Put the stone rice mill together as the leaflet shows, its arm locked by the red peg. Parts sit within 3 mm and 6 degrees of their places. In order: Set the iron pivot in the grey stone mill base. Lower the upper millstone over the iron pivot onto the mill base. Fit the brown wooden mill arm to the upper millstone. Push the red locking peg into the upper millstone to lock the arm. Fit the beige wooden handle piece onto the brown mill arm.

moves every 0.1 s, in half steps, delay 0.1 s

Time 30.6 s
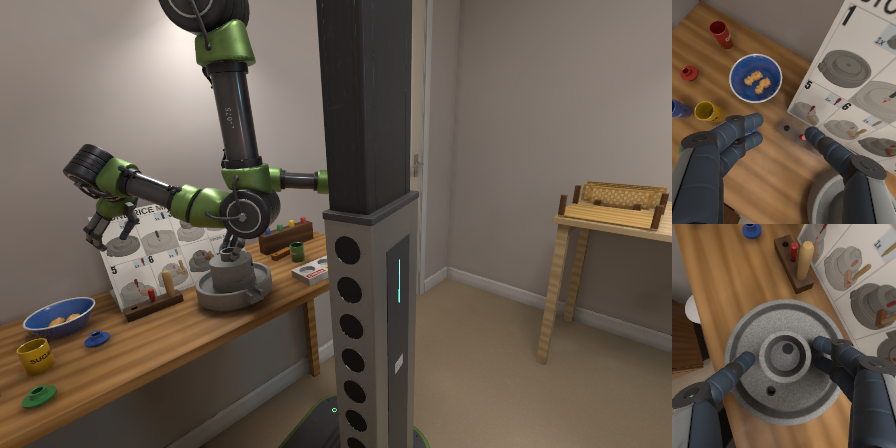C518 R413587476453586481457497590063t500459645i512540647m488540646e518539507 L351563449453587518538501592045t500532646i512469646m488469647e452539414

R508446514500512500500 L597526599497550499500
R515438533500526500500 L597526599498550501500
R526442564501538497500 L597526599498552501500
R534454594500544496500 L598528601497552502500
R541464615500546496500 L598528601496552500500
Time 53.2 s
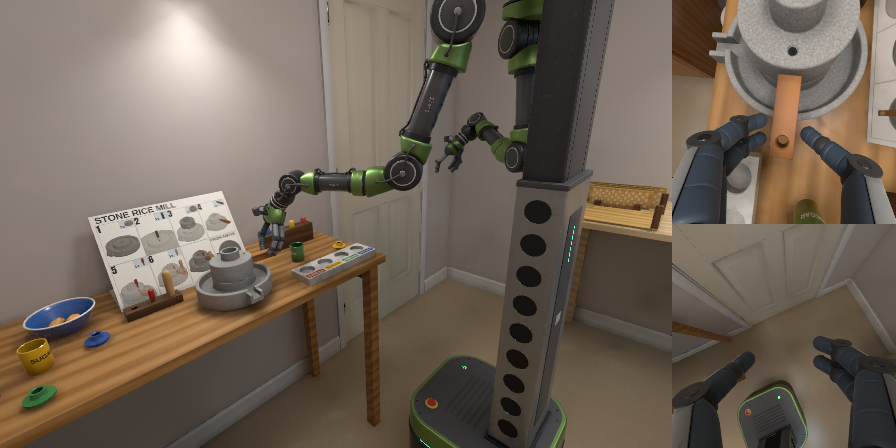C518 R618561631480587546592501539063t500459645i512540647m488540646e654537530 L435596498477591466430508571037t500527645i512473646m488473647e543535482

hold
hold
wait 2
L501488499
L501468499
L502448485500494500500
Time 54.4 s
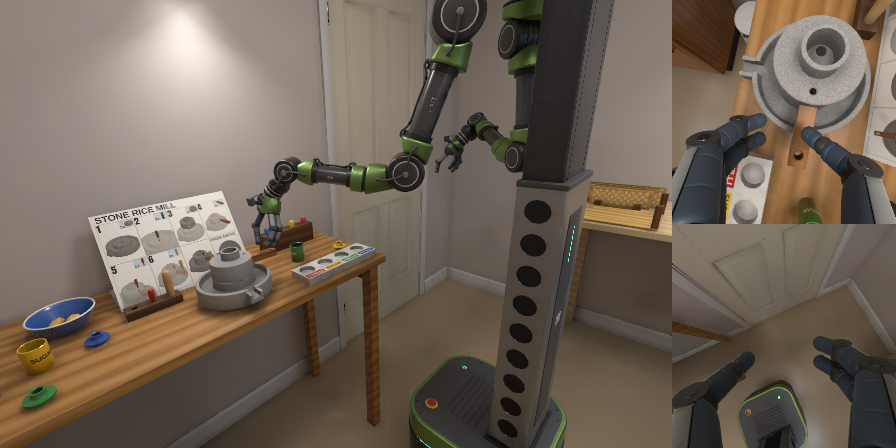C518 R618561631480587546592501540063t500459645i512540647m488540646e654537530 L435584484483593466422508562037t500528645i512473646m488473647e544535478

L498464357510468493500
L497466356512468492500
L497468356514468492500
L497470356516468491500
L497470356519468491500
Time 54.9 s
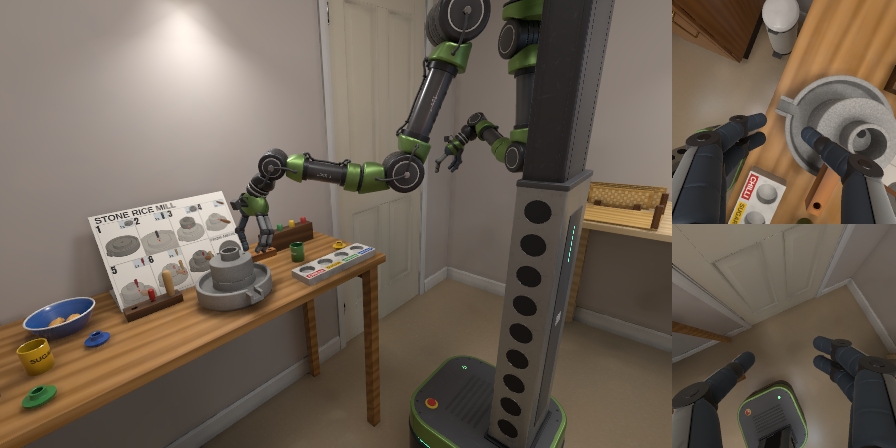C518 R618561631480587546592501540063t500459645i512540647m488540646e654537530 L435577456495596473410508544037t500528645i512473646m488473647e538533471

L497470356522468491500
L497470356524468491500
L497470356527468491500
L498472365526470492500
L499476384524474494500
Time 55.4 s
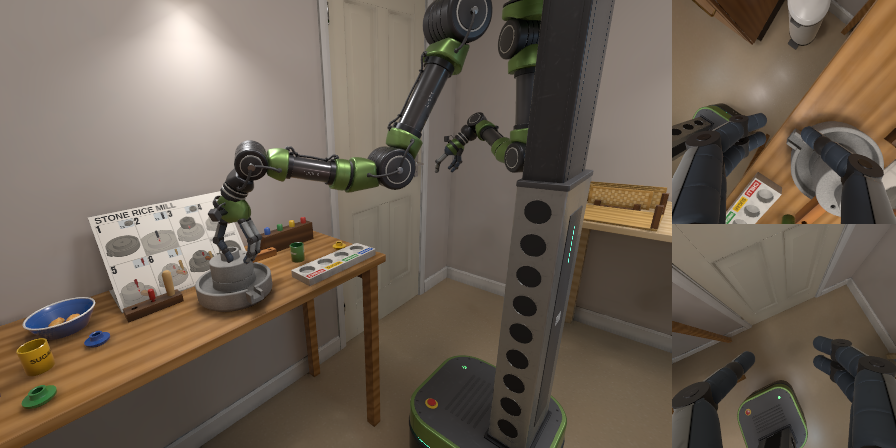C518 R618561630480587546592501540063t500459645i512540647m488540646e654537530 L434572428506599490403508525037t500528645i512473646m488473647e528527458

L500482415517480495500
L503488451
L504492477504494499500
hold
hold
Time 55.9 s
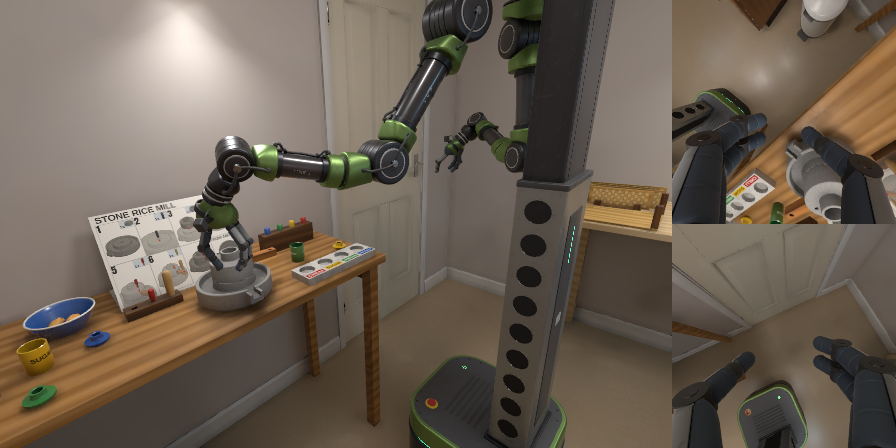C518 R618561630480587546592501539063t500459645i512540647m488540646e654537530 L434570417509600498402509517037t500528645i512473646m488473647e524523451

hold
L503498500 B500501500
B499505496
B498513490
B496522482
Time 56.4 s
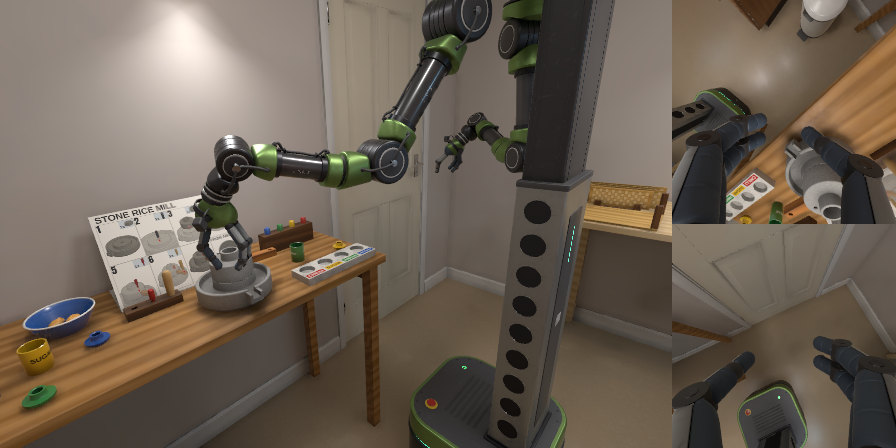C518 R619561630480587546592501539063t500459645i512540647m488540646e654537529 L432570418509600498402509517037t500528645i512473646m488473647e523523451

B495531474
B493539467
B492547462
B491553458
B491557454
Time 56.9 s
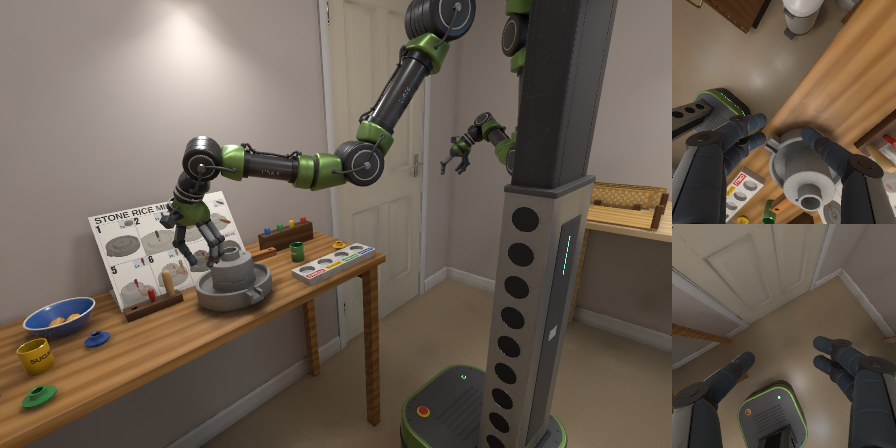C518 R621561612486587548596501527063t500459645i512540647m488540646e643537507 L410570425508600497405509529037t500528645i512473646m488473647e504523447

B491560451
B491561449
B491562448
B491561450
B492558452
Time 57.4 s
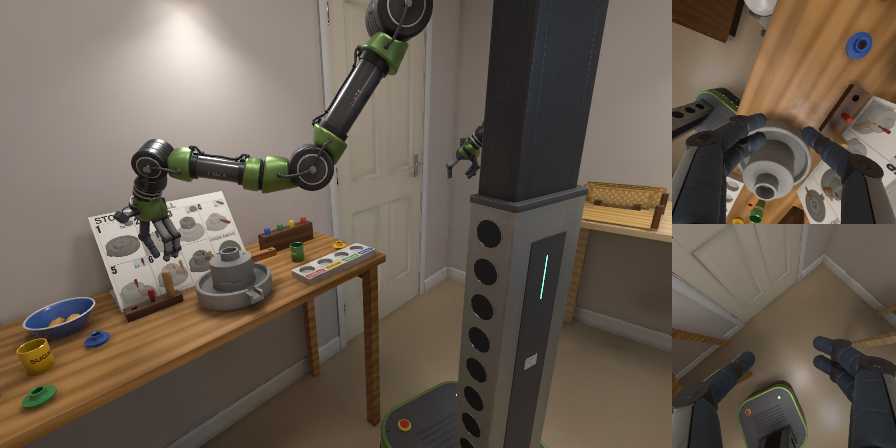C518 R621561586495587550600501509063t500459645i512540647m488540646e624537479 L379570441508600496412509546037t500528645i512473646m488473647e475523446

B492554456
B492548460
B493542465
B495534471
B496526479
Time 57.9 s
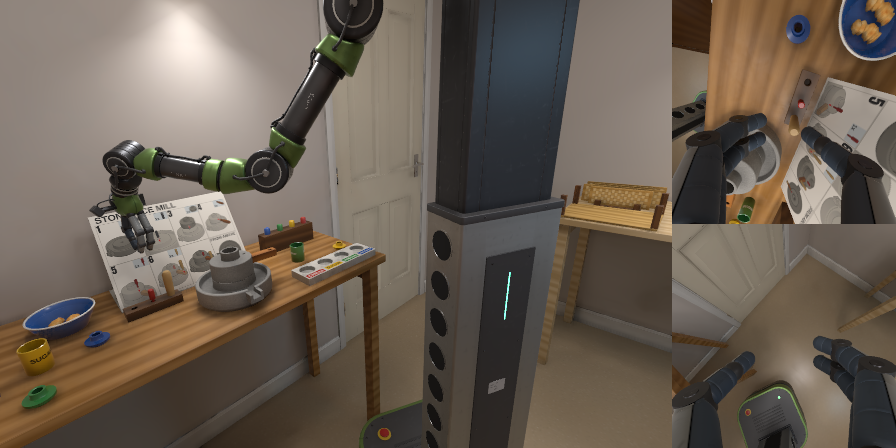C518 R618561568502586550600501496063t500459645i512540647m488540646e608537464 L359570456507600495419509557037t500528645i512473646m488473647e458523448

B497516487
B498507494
hold
hold
hold
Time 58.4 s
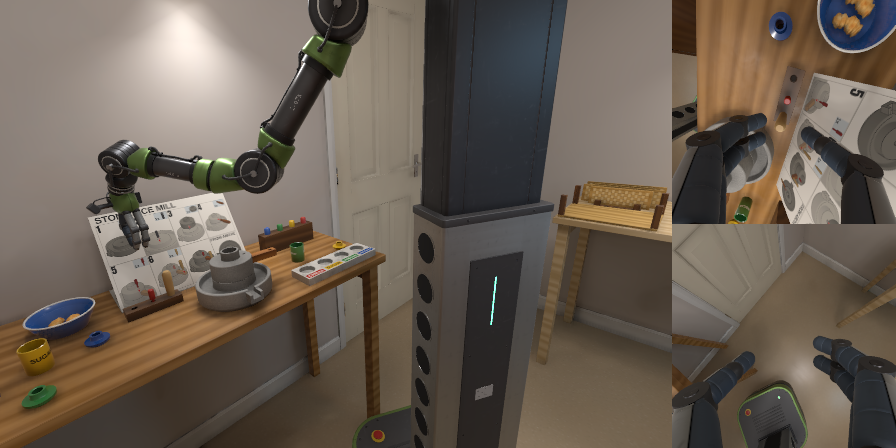C518 R617561564503587550600501492063t500459645i512540647m488540646e602537459 L355570461507600494421509560037t500528645i512473646m488473647e451523449

hold
hold
hold
hold
hold
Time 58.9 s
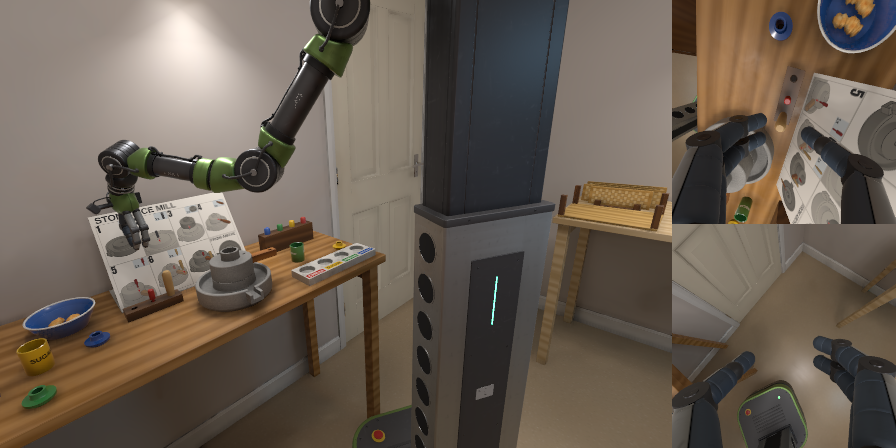C518 R617561564503587550600501492063t500459645i512540647m488540646e602537458 L354570460507600494421509560037t500528645i512473646m488473647e451523449

hold
hold
hold
hold
L501520498t500497500i500503500m500504500
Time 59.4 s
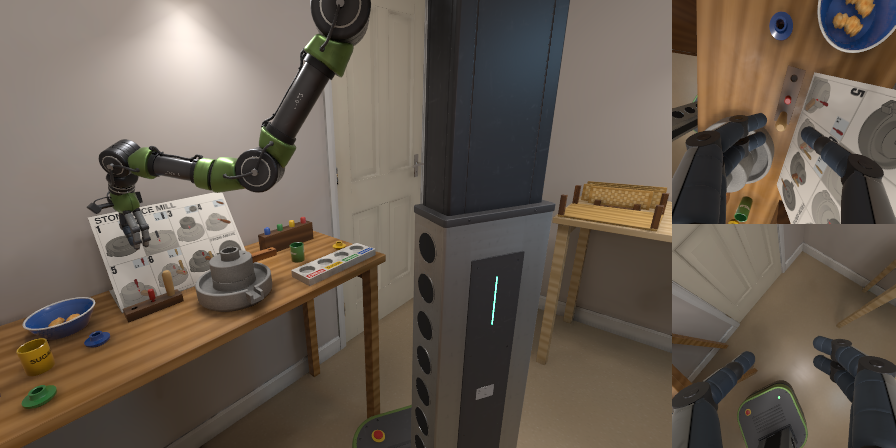C518 R617561564503587550600501492063t500459645i512540647m488540646e602537458 L355570461507600494421509560037t500528645i512473646m488473647e451523449

L503542497t500496500i500505500m500505500
L504572495t500499500i500501500m500501500
L505592493t500492498i500506499m500507498
L505606498t500498500i500502500m500502500
L506610500t500493498i500506498m500507498
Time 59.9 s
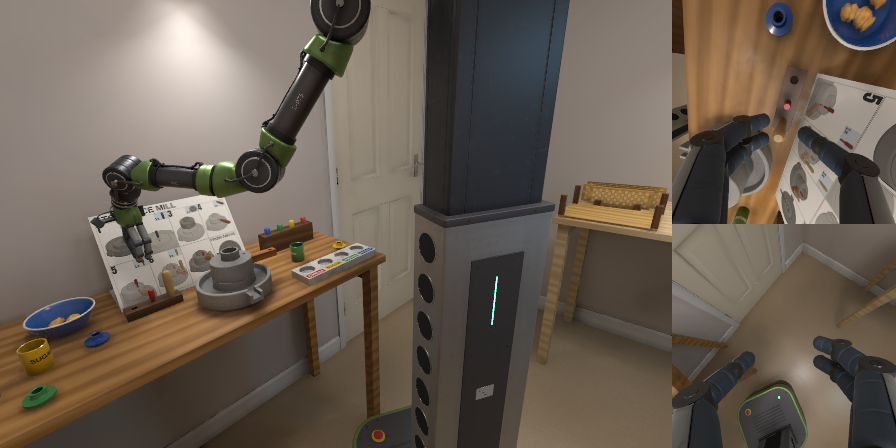C518 R617561564503587550600501492063t500459645i512540647m488540646e602537458 L355582460507600494421509560027t500522644i512478646m488478646e451523449

L505600504t500502501i500499500m500499500
L505582504i500499501
L504552501m500497501
hold
hold
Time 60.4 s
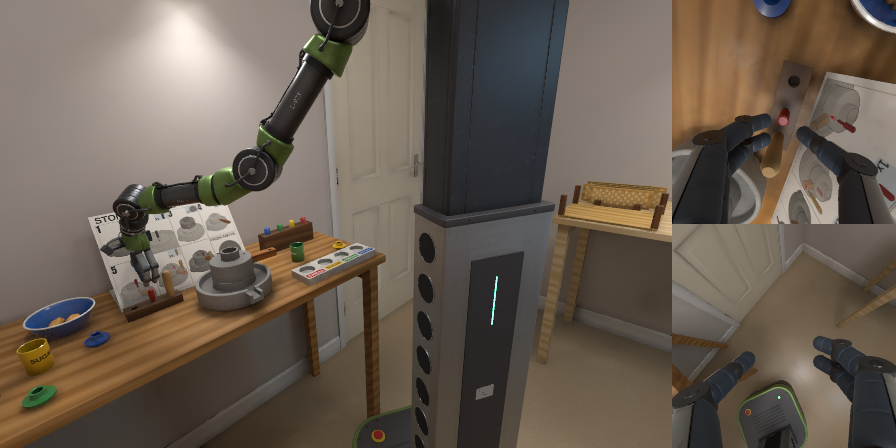C518 R617561564503587550600501492063t500459645i512540647m488540646e602537458 L355599461508600494421509560027t500523645i512478647m488479646e449522449

L503500499
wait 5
L504496499
L504496501
hold
hold
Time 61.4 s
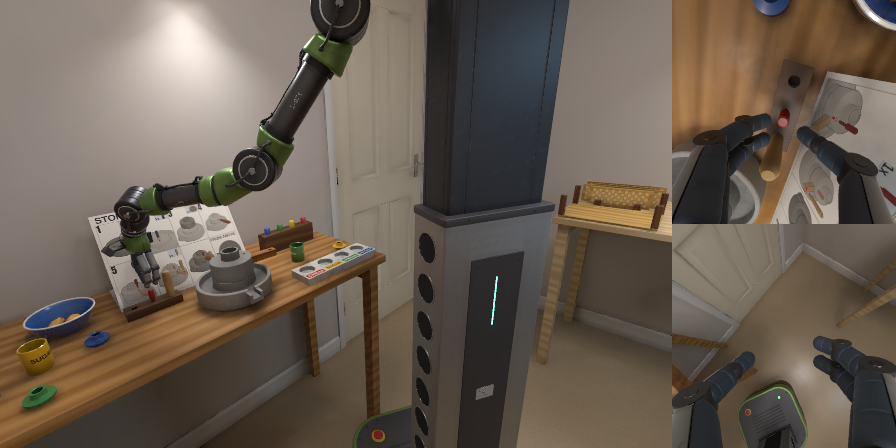C518 R617561564503587550600501492063t500459645i512540647m488540646e602537458 L355600461507600494421509560028t500523645i512478647m488478646e450522449

hold
L503508499502498501500t500497500i500504500m500503500
L503518499t500493498i500506498m500505499
L503530499t500498500i500503500m500503500
L501536498t500492498i500507498m500506498
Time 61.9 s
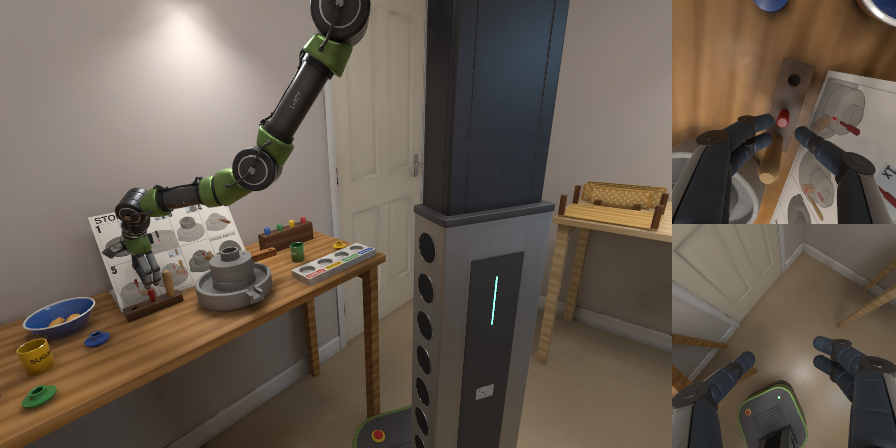C518 R617561564503587550600501492063t500459645i512540647m488540646e602537458 L355602461507600495420509560019t500518644i512482646m488481646e449522449

L503534499500500500500t500485494i500513496m500513496
L501526498t500498500i500502500m500502500
L503516499t500507503i500495502m500496502
Lt500511505i500491503m500492503
Lt500507503i500493502m500494502
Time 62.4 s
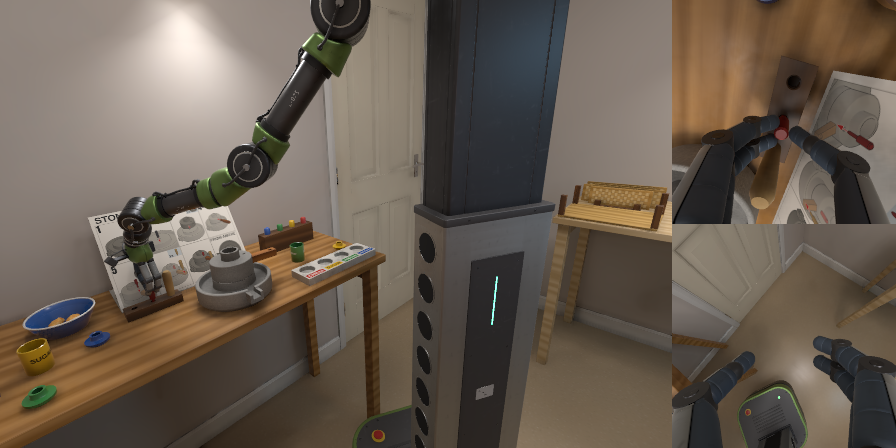C518 R617561564503587550600501492063t500459645i512540647m488540646e602537458 L355607461507600495420509560017t500518645i512484646m488483646e446520449

Lt500502500i500498500m500498500
hold
hold
hold
hold
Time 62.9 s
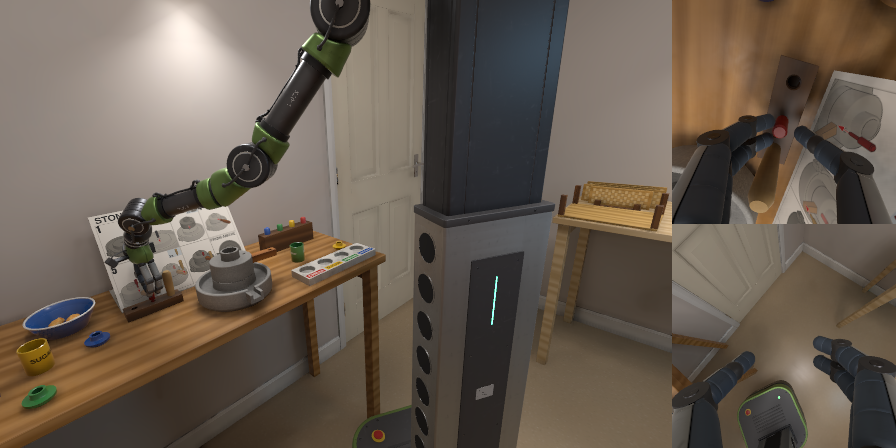C518 R617561564503587550600501492063t500459645i512540647m488540646e602537458 L355607461507600495420509560021t500520645i512482646m488481646e446520449

hold
hold
hold
L501498496t500497500i500503500m500503500
Lt500496500i500505500m500504500
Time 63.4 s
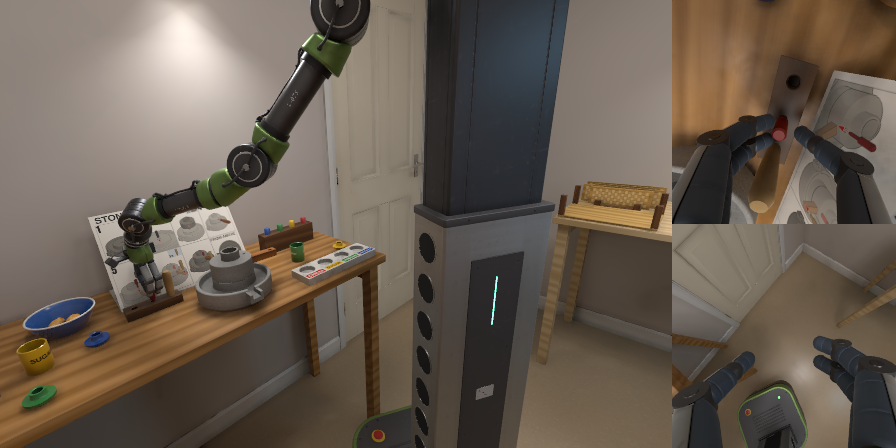C518 R617561564503587550600501492063t500459645i512540647m488540646e602537458 L355608461507600495420509560021t500520645i512482646m488481646e446520449

L502498494t500496500m500504500
Lt500495500i500505500m500504500
Lt500496500i500505500m500504500
Lt500495500i500505500m500504500
Lt500495500i500505500m500504500
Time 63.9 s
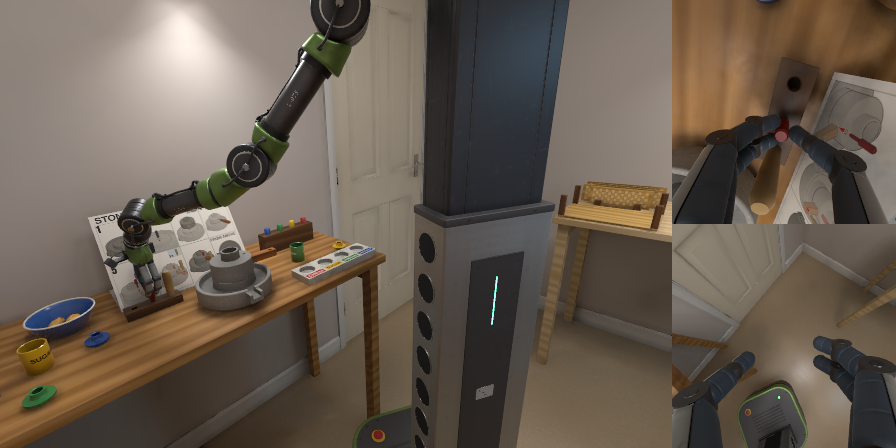C518 R617561564503587550600501492063t500459645i512540647m488540646e602537458 L355608461507600495420509560009t500514645i512488647m488487646e446520449

L503494499t500499500i500501500m500501500
L503482499t500497498i500503498m500503498
L503466499t500493496i500505497m500506497
L505442498500504500500t500492496i500506497
L515424495500508500500m500506498
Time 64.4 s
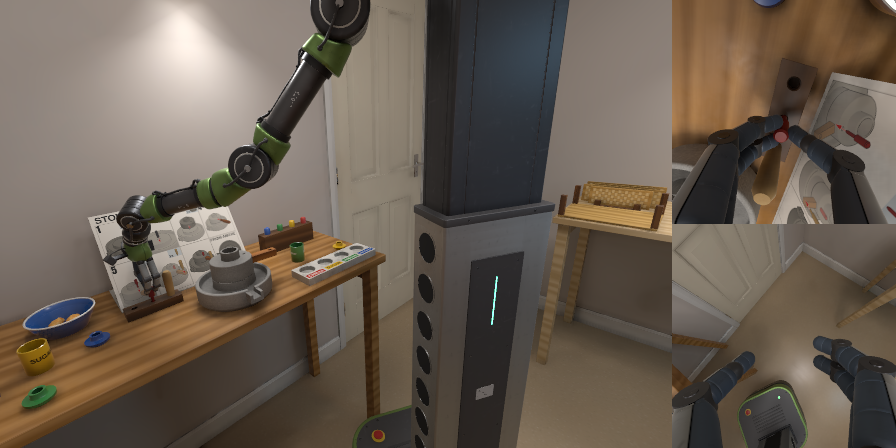C518 R617561564503587550600501492063t500459645i512540647m488540646e602537458 L355605461507600495420509560005t500512645i512490646m488488646e447521449

L539410486500512500500
L566402481500514500500
L593400489500514500500
L609404505501512498500
L617410525501510498500
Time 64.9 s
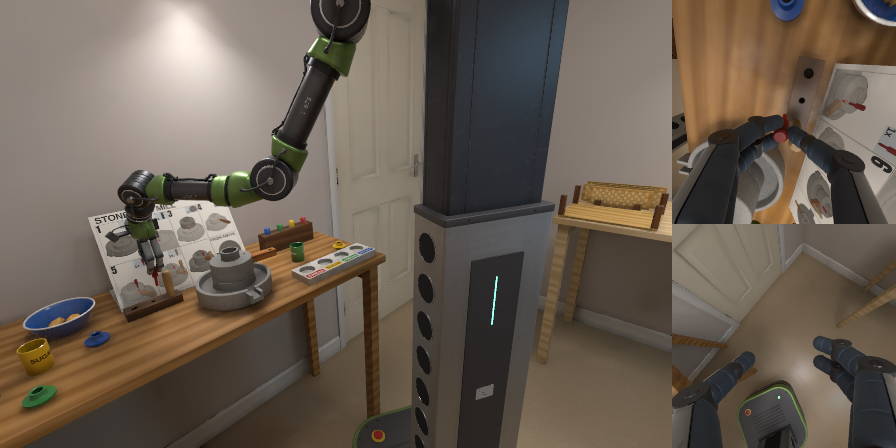C518 R617561564503587550600501492063t500459645i512540647m488540646e602537458 L365587459506600494425508566005t500511644i512491646m488488646e459528447

L619418542499508497500
L620426556499506497500
L620434564
L619440570501504498500
L621446573
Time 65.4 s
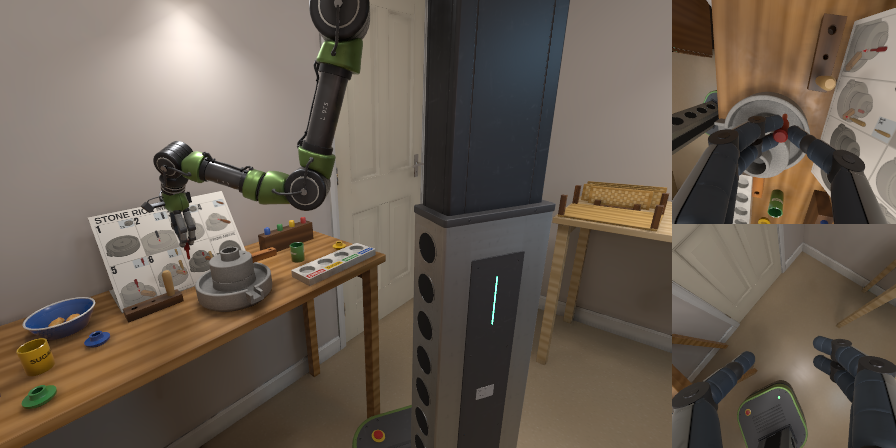C518 R617561564503587550600501492063t500459645i512540647m488540646e602537458 L390571469506600494429509569005t500511644i512491646m488488646e482537449

L624456574501504498500
L628468571501504498500
L626494564501504498500
L618518555501504498500
L590546539501504498500
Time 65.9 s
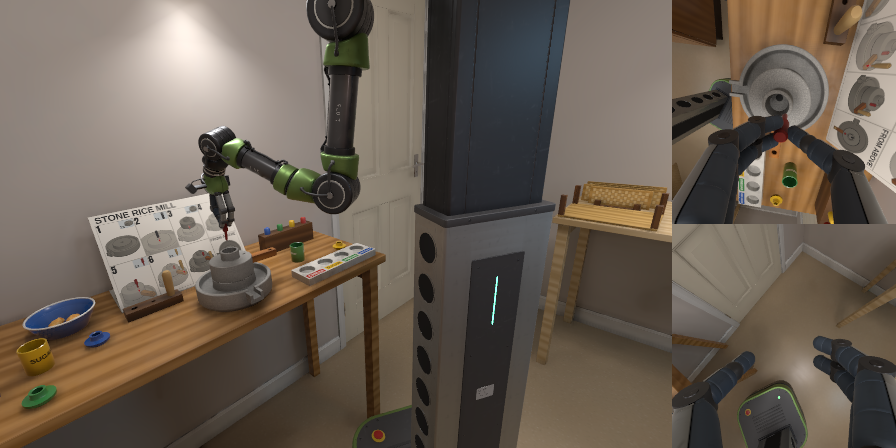C518 R617561564503587550600501492063t500459645i512540647m488540646e602537458 L412566482506600493430509571005t500511644i512491646m488488646e496539449

L558560523500504500500
L529550508
L512530502
hold
hold
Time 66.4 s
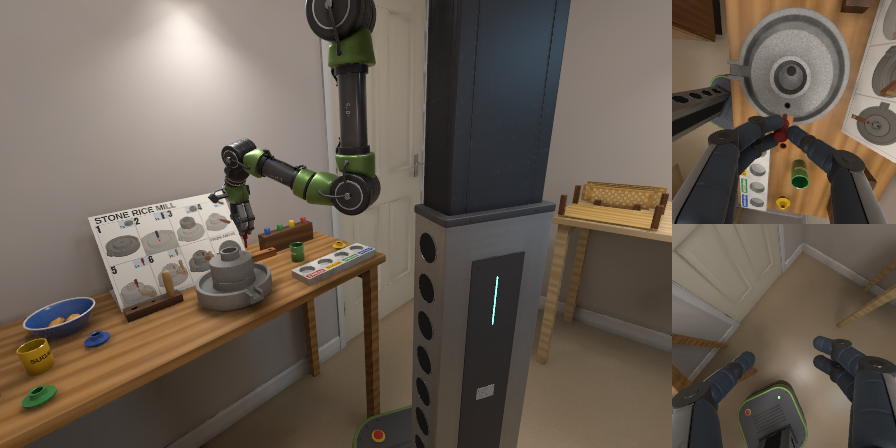C518 R617561564503587550600501492063t500459645i512540647m488540646e602537458 L422574486506600493432509572005t500511644i512491646m488488646e507539445

Lm500507498
hold
hold
L496502494503500499500
L491506490
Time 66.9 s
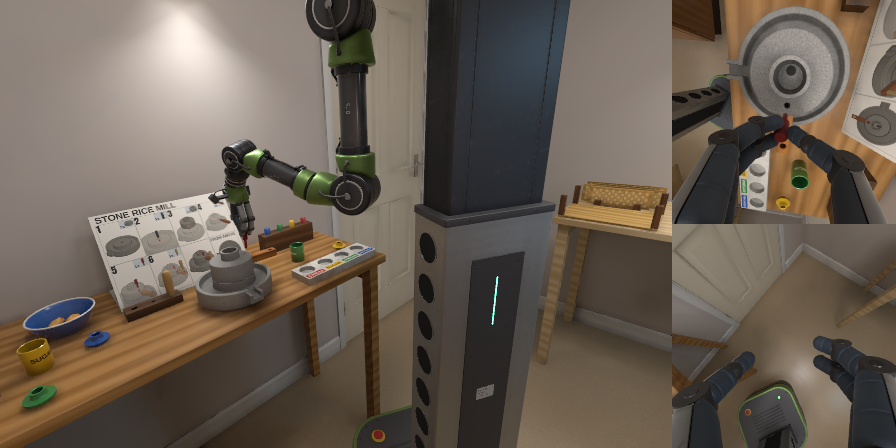C518 R617561564503587550600501492063t500459645i512540647m488540646e602537458 L422575486506600493432509573005t500511644i512491646m488488646e507539445

L485508488505500498500
L485510488
L491510490
L496512494
L499512496
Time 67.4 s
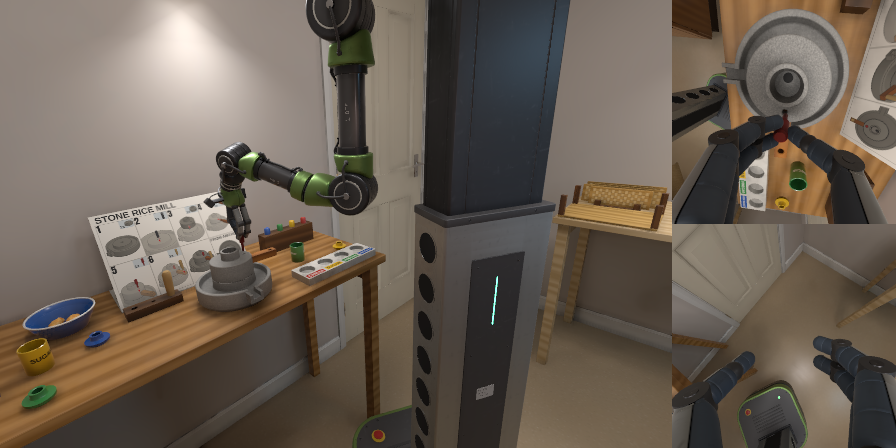C518 R617561564503587550600501492063t500459645i512540647m488540646e602537458 L419577485507600495432508573005t500511644i512491646m488488646e506539445

L501512498
L503512499
L503512499t500494498m500508497
hold
L501504498
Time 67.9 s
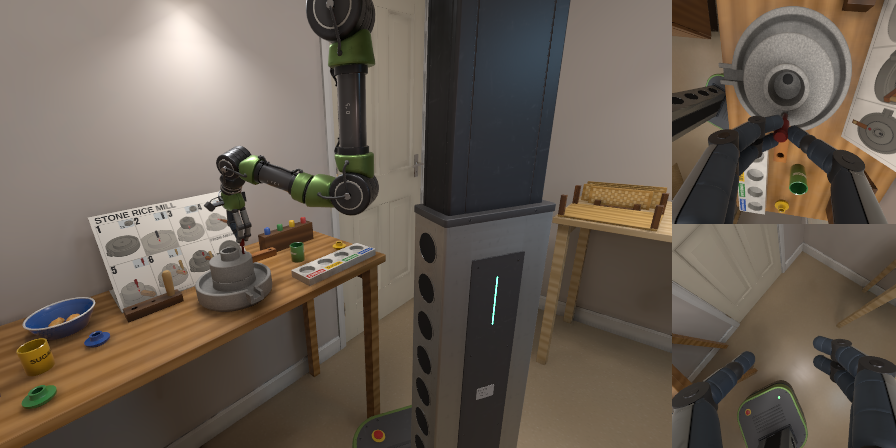C518 R617561564503587550600501492063t500459645i512540647m488540646e602537458 L419579485507600495432508573005t500512645i512491646m488488646e506539445

hold
L501500498
Lt500495498i500503499m500506497
Lt500496499i500502500m500505498
hold
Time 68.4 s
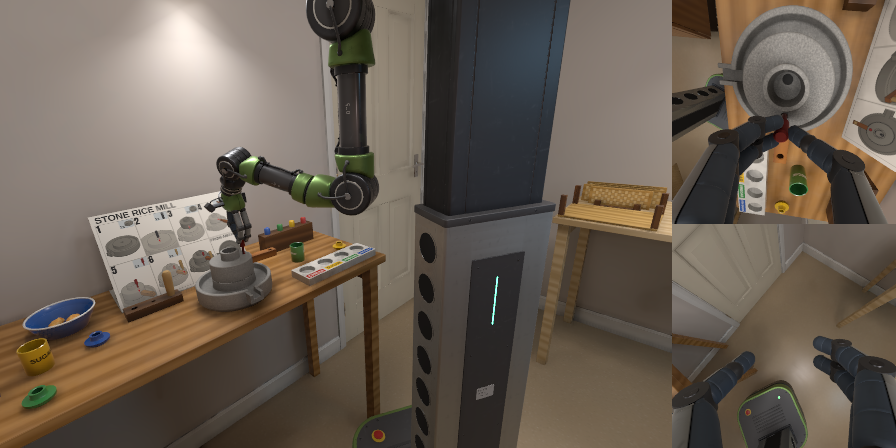C518 R617561564503587550600501492063t500459645i512540647m488540646e602537458 L419580485507600495432508573005t500512645i512491646m488489646e506539445

hold
L501500498
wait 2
L501508498
L501516498
L501524498
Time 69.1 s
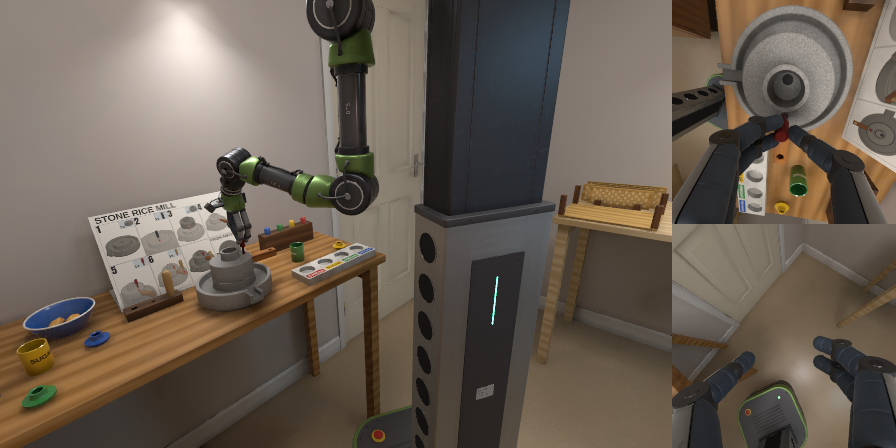C518 R617561564503587550600501492063t500459645i512540647m488540646e602537458 L419580484507600495432508573006t500512645i512490647m488488646e506539445

L501528498
L501526498
L501522498
hold
Lt500494498i500503499m500506498
